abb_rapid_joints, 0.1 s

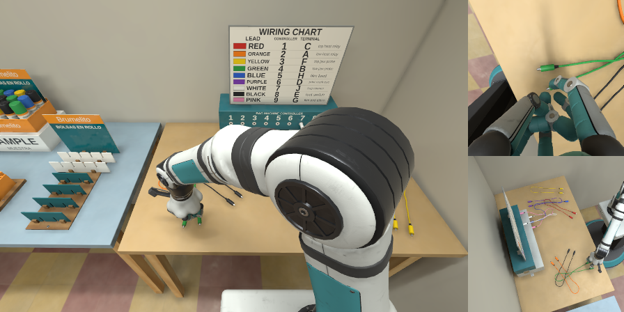R joints -47 15 118 -4 44 116, 389 333 907, 7 1 -100, 40 -92 2, 21, tips 0 24 109, 21 -7 148, 13 18 148, 4 -8 126, 23 9 81. Torso joints 608. Base. Head 0 45. Camera 22 189 1557, 71 0 -71, 0 -100 0
MoveAbsJ [-46.7,15.2,117.7,-3.7,44.1,115.8], vmax, fine, tool0;
g_MoveTo 20.5;
Set_thumb [0.0,23.7,108.5];
Set_index [21.4,-6.6,148.4];
Set_middle [13.0,18.0,147.7];
Set_ring [4.0,-7.9,125.8];
Set_little [22.9,9.2,80.5];
Set_torso [608.4];
Set_base [0.0,0.0,0.0];
Set_head [0.1,45.0];

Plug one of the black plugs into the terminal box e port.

g_MoveTo 25.1;
Set_thumb [0.0,28.1,99.2];
Set_index [14.4,-4.6,147.4];
Set_middle [9.7,13.9,147.7];
Set_ring [10.1,-14.1,114.8];
Set_little [20.1,6.8,93.4];
